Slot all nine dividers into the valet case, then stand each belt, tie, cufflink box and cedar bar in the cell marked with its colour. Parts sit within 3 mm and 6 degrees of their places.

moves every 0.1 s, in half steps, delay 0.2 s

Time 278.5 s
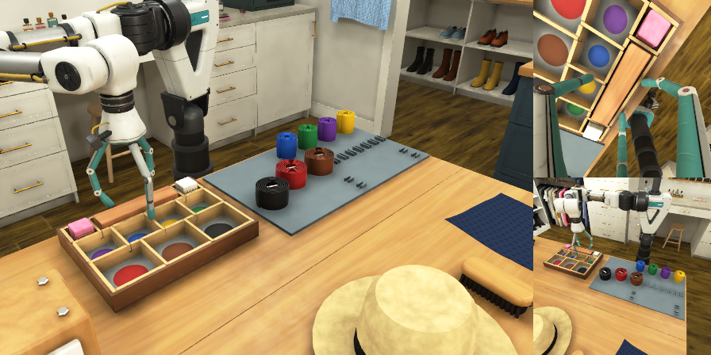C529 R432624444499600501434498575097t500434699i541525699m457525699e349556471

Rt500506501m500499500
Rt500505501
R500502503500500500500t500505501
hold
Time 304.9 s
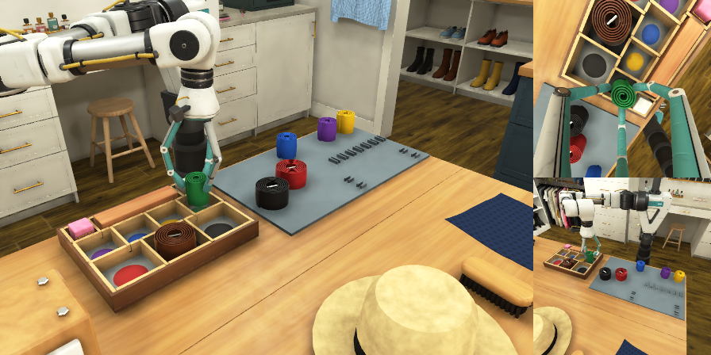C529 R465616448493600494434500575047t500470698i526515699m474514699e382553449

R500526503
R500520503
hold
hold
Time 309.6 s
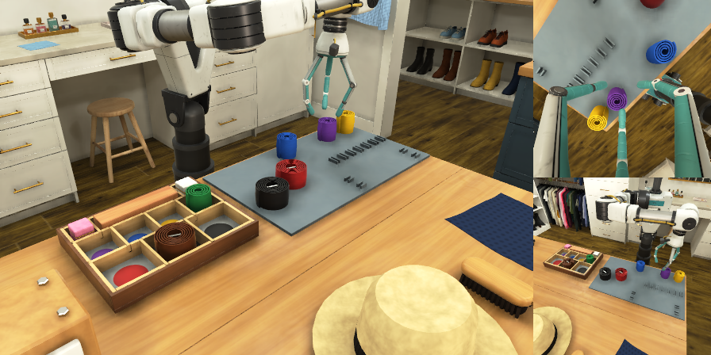C529 R542609536494599492418499558066t500461700i534520699m466520699e489541475

R563516575
R542526550
R521528528
R507518511501500498500
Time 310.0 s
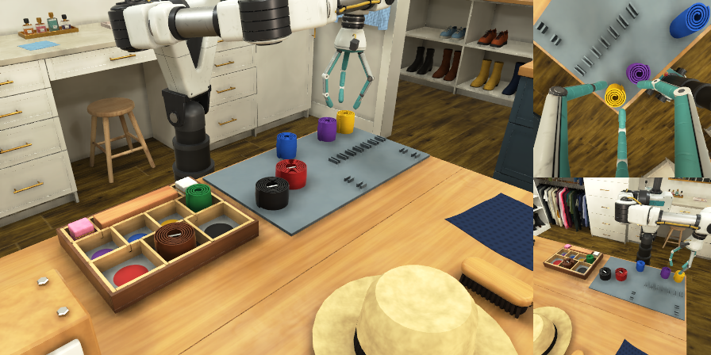C529 R554611551494599491416499555066t500461700i534520699m466520699e501542492

hold
hold
hold
hold
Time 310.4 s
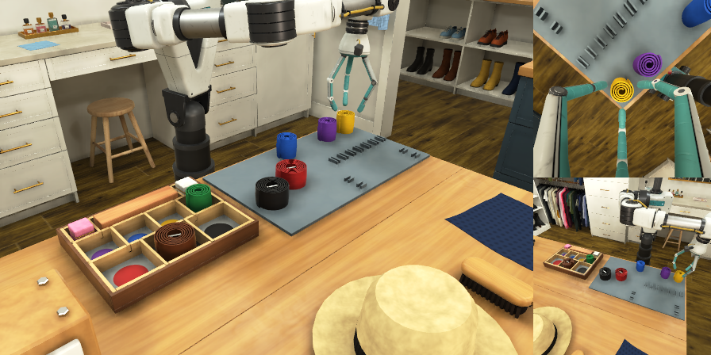C529 R558615556494599491416500555066t500461700i534520699m466520699e503544496

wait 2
R500514503e504518501
R500530503
R500542503
R500538503
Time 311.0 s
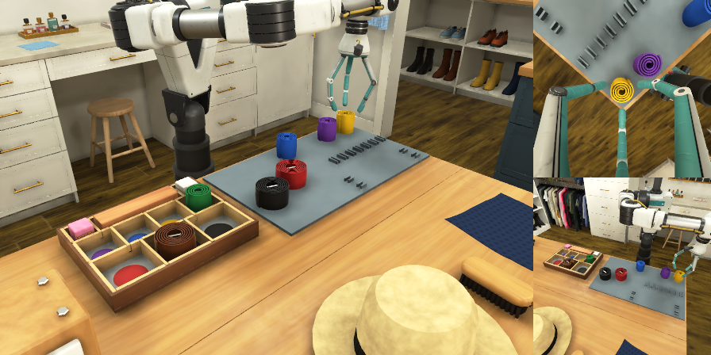C529 R558615555495600492416500555066t500461700i534520699m466520699e503544495

R499524504
hold
hold
hold
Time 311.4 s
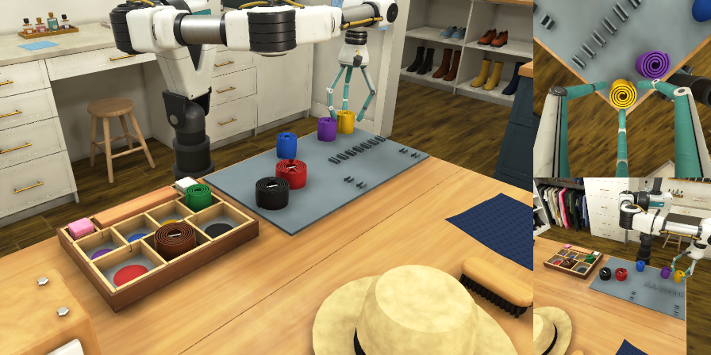C529 R559622556494600492416500555066t500461700i534520699m466520699e503549495

hold
Rt500505500i496497500m504498500
hold
Rt500505500i496498500m504498500
Rt500504500i496498500m504498500
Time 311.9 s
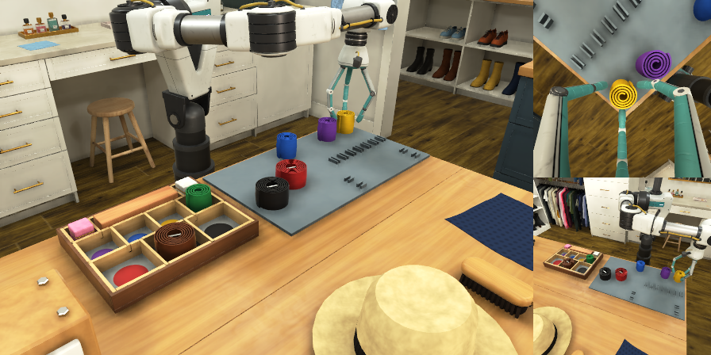C529 R559623556494600492416500555061t500464700i532518699m468519699e503549495

Rt500501500i499500500m500499500
Rt500505499i494496499m505497499
Rt500509498i489493497m510494498
Rt500512497i486491496m514492497
hold
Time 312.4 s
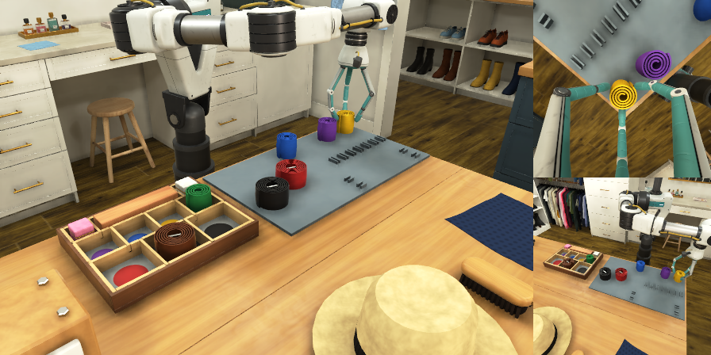C529 R559623556494600492416500555053t500468699i528517699m471517699e503549495

Rt500510498
Rt500509498
Ri488493497m511493497
Rt500508498
Ri489494498m510494498
R497486503t500508498i488493497m511493497
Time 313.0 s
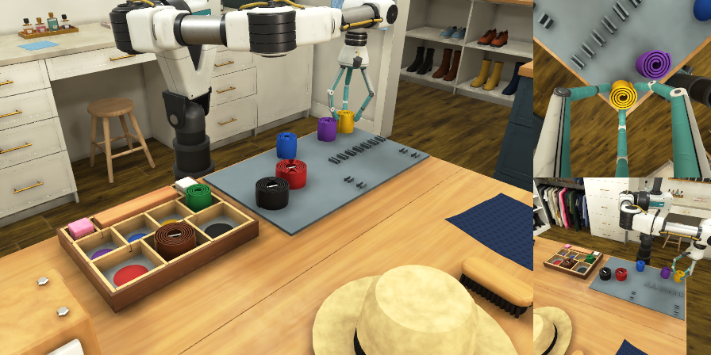C529 R559623556494600492416500555049t500470699i527516699m473516699e503549495

R497464503
R494434498t500508499i488492497m512493497
R489406491
R475390477
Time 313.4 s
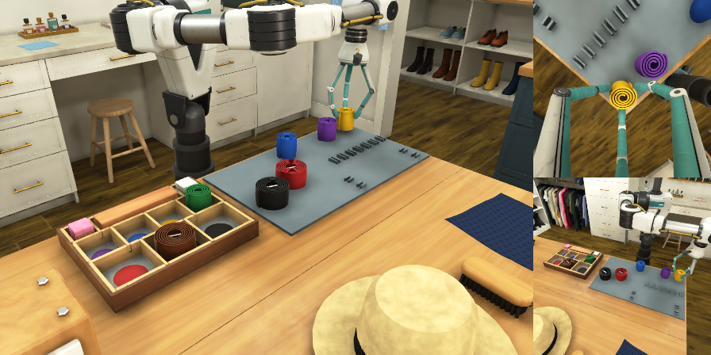C529 R558619556494599492416500555048t500470698i526516699m473515699e503548495

R459390458
R442406439e444432439
R426430423e430440424
R415454412
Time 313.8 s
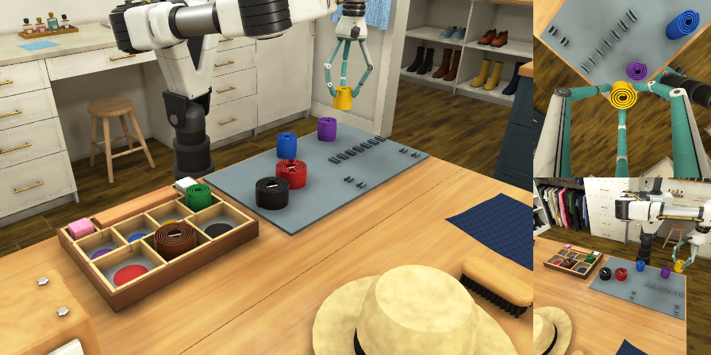C529 R554601550495600492416500554048t500470699i526515699m474515699e500539491

R409476407
R408488404
R408496404
R410498405
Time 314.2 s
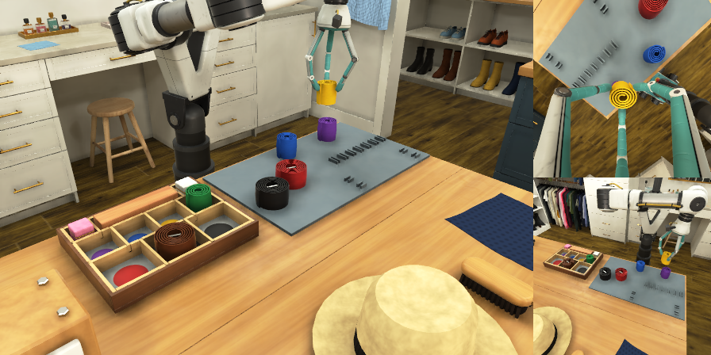C529 R541593536495600492416501554048t500470699i526515699m474515699e486531475

R410498405e386498424
R410498405e377490432
R407498405e373496440
R407498405e370510444
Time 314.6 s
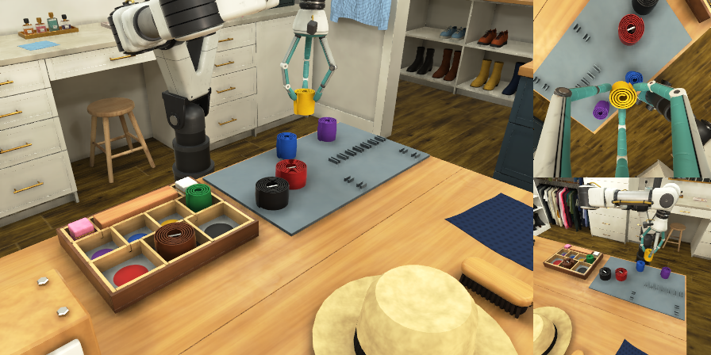C529 R523593515495600492416500554047t500470699i526515699m474515699e467532460

R410498405
R410498405
R409498407
R408496404
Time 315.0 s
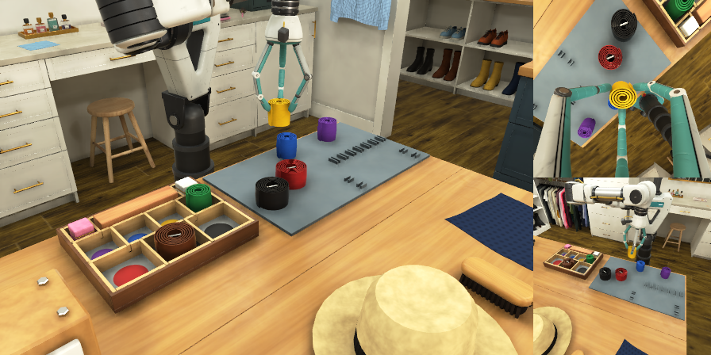C529 R506593497495600492416500554047t500470699i526515699m474515699e444532449

R408498404t500509498i490492497m510494497
R408498404
R409498407e367532504
R410496405e369532511
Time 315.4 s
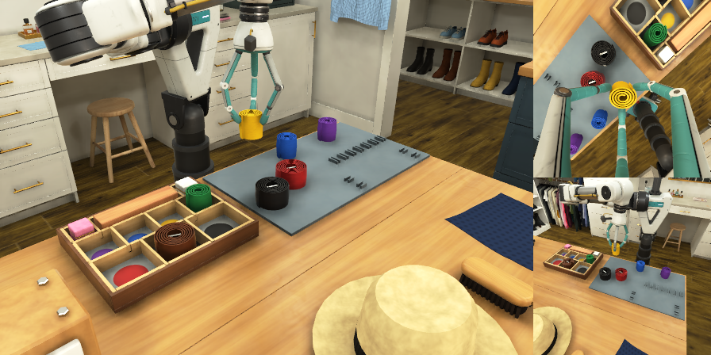C529 R490593479495600492416500555047t500470699i526515699m474515699e420538444

R410496405
R408498404
R408502404
R410510405
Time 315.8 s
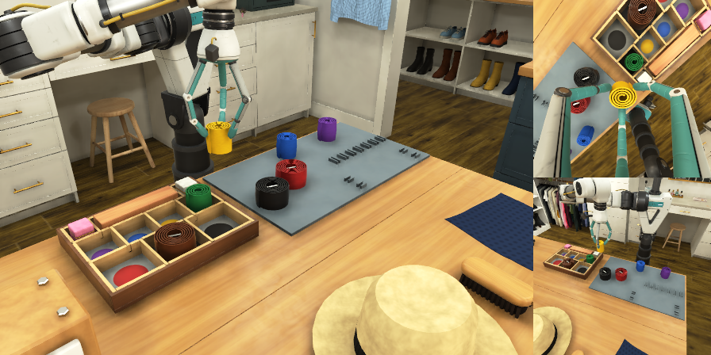C529 R474593461495600492416500554047t500470699i527515699m474515698e397544445

R412522409
R423544421499502502500
R439570439
R462582461
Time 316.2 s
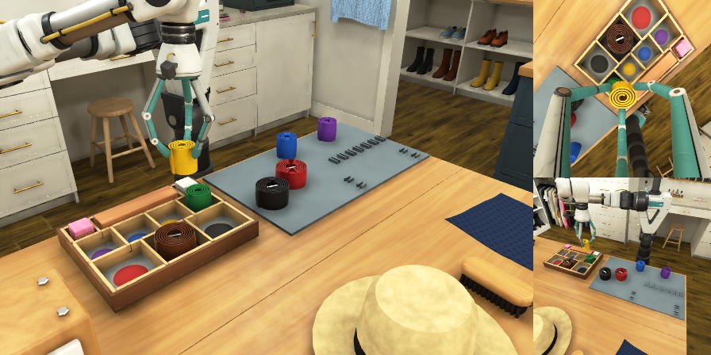C529 R458596443495600492416500555047t500470699i527514699m474515698e379551451

R481576482
R494552498
R500526503
hold
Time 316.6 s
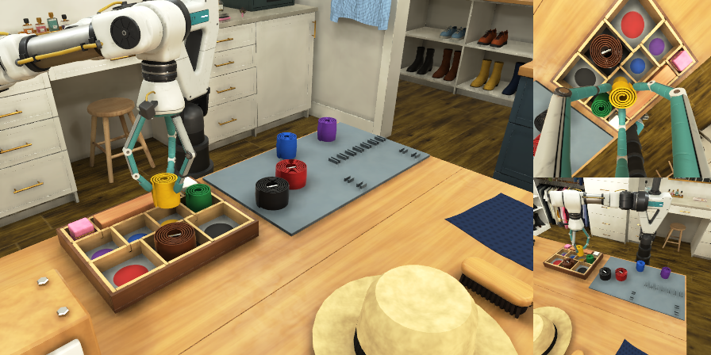C529 R451610436494600492417499555047t500470699i527514699m474515698e370555455

hold
Ri489494497m509493497
hold
hold
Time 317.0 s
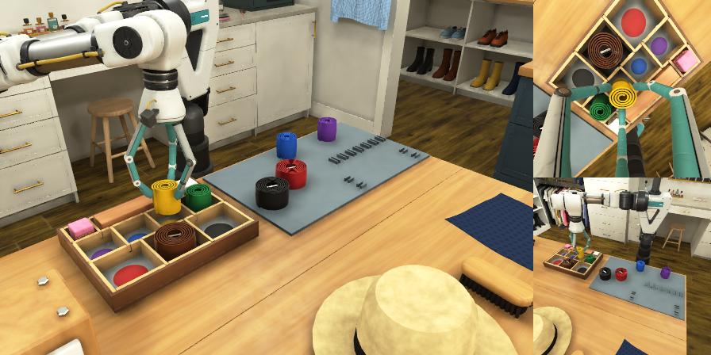C529 R451613436494600492417500555047t500470699i527515699m474515698e369556455

hold
hold
R500506503
R500516503i490492497m511495497
R500526503
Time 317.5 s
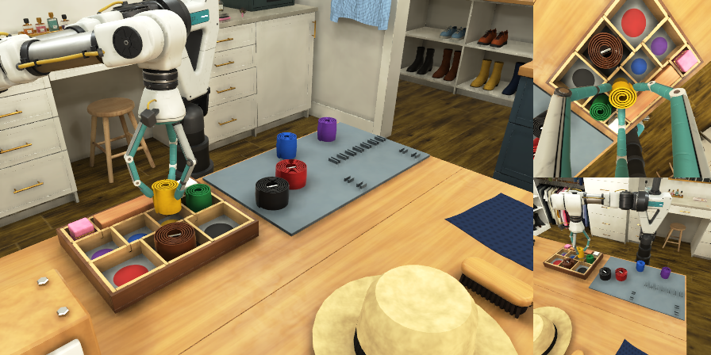C529 R451613436494600492417500555047t500470699i526515699m474514698e369556455

R500532503
R499534504
R497532503
R499526504
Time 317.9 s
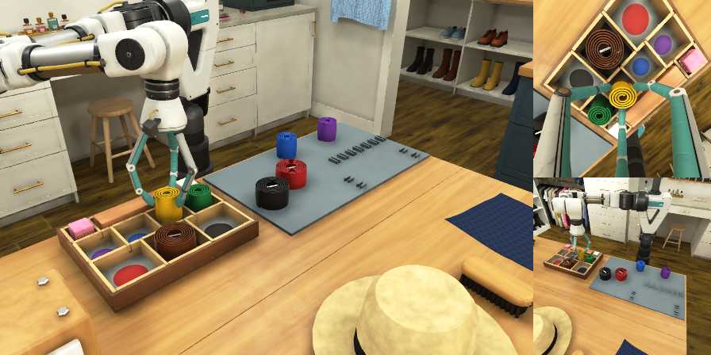C529 R452618436494600492417500555047t500470699i527514699m474515698e369556456

R500518503
R500508503i489493497m509493497
hold
hold
